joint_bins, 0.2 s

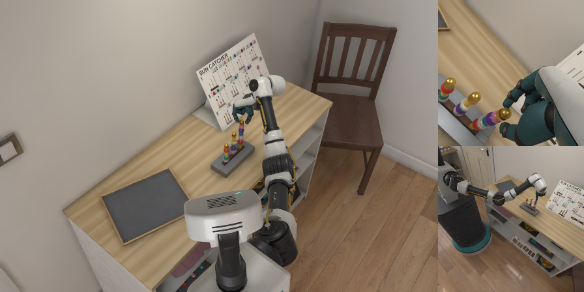R joints 65 53 58 58 -97 -39, 526 -607 994, 0 0 -100, 95 32 0, 10, tips 11 28 125, 20 63 126, 7 45 71, -10 40 64, -21 40 56. Torso joints 257. Base. Camera -227 303 2063, 48 -50 -72, -72 -70 0

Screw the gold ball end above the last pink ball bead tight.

128 128 128 128 128 128 4 126 132 128 130 125 128 128 128 128 128 128 128 128 128 128 128 128 128 128
